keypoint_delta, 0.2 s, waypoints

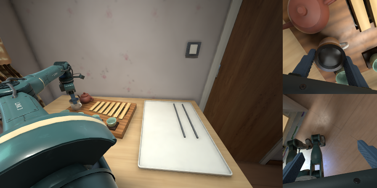R 456 155 -154, 0 100 0, 65 0 -76, 110. L -430 359 579, 0 100 1, 60 0 -80, 58. Base. Head 50 29. Camera 1270, 0 48 88, 100 0 0

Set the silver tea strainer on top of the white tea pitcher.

R500500500 L500501499507500490493500510 B500500500 E500500
